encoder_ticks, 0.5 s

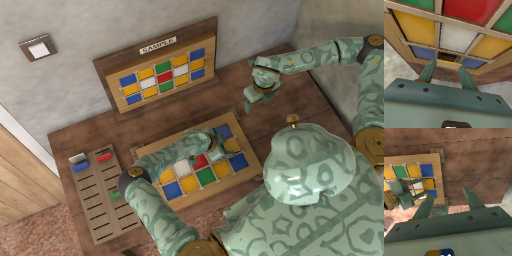R joints 91 51 -100 118 -126 96 38, 395 -217 225, 0 1 -100, 0 -100 -1, 72. L joints 72 10 -115 80 107 -31 148, 378 -91 58, -10 -59 -80, 99 -17 0, 55. Torso joints 438. Base. Camera -21 288 1384, 36 -21 -91, -55 -84 -2
3080,2632,914,3387,616,3140,2482,72,2871,2160,741,2959,3260,1693,3729,55,438,0,0,2048

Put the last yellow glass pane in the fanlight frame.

3080,2632,914,3387,616,3140,2482,72,2841,2157,759,2929,3276,1690,3685,45,438,0,0,2048
